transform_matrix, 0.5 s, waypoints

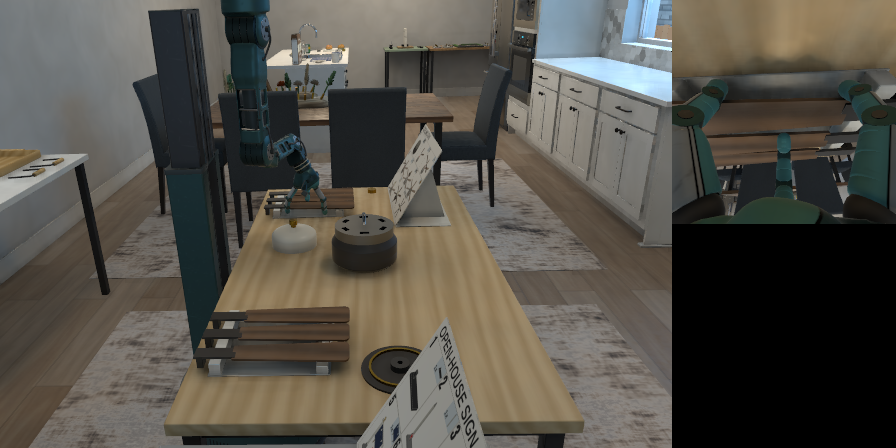R 198 287 40, -5 35 -94, -84 49 23, 108, tips 0 -78 153, 66 38 153, -29 17 152. Base. Camera 324 -1631 723, -1 93 -37, 100 0 -3
matrix: -0.533 -0.844 -0.052 0.198 -0.802 0.485 0.348 0.287 -0.268 0.227 -0.936 0.040; gripper: 0.108; thumb: 0.000 -0.078 0.153; index: 0.066 0.038 0.153; middle: -0.029 0.017 0.152
base: 0.000 0.000 0.000

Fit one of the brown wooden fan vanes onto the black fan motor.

matrix: -0.533 -0.844 -0.052 0.199 -0.802 0.485 0.347 0.287 -0.268 0.227 -0.936 0.040; gripper: 0.085; thumb: 0.000 -0.077 0.153; middle: -0.008 0.005 0.152
